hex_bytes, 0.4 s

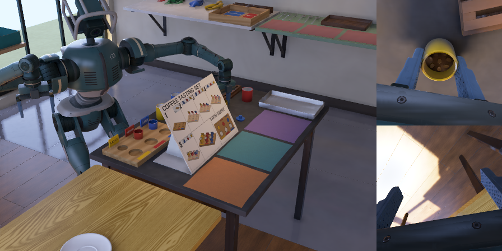R -614 794 1612, -1 100 0, 93 1 37, 110. L 181 976 2080, -1 100 0, 84 0 55, 43. Base. Camera 1007, 0 47 88, 100 0 0

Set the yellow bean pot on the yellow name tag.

8008008008008008000008097F35FB800800800A4C800800800
